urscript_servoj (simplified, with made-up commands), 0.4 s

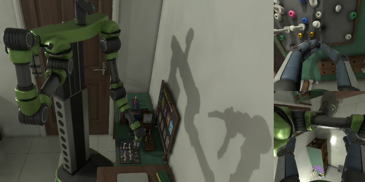R joints 58 78 110 4 108 -3, 189 -405 1668, -23 36 -90, 56 -71 -43, 126, tips 0 -75 146, 12 74 147, -12 74 147. L joints -15 13 50 -26 -92 -45, 433 163 766, -5 -6 -100, -43 90 -3, 5, tips 0 11 146, 12 -11 147, -12 -12 147. Torso joints 797. Base. Camera 1021 -940 2165, -42 71 -56, 83 55 9
right: servoj([1.0134, 1.3588, 1.9120, 0.0701, 1.8764, -0.0610])
right: rq_move(0)
right: set_thumb([0.000, -0.075, 0.146])
right: set_index([0.012, 0.074, 0.147])
right: set_middle([-0.012, 0.074, 0.147])
left: servoj([-0.2689, 0.2213, 0.8749, -0.4491, -1.6055, -0.7791])
left: rq_move(245)
left: set_thumb([0.000, 0.011, 0.146])
left: set_index([0.012, -0.011, 0.147])
left: set_middle([-0.012, -0.012, 0.147])
set_torso([0.797])
set_base([0.000, 0.000, 0.0000])

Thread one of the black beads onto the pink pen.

right: servoj([1.0124, 1.3587, 1.9123, 0.0689, 1.8767, -0.0608])
left: servoj([-0.2014, 0.0128, 1.4388, -0.5085, -1.8923, -1.0041])
left: rq_move(253)
left: set_thumb([0.000, 0.009, 0.145])
left: set_index([0.012, -0.009, 0.146])
left: set_middle([-0.012, -0.011, 0.147])
set_base([0.000, 0.000, -0.0002])
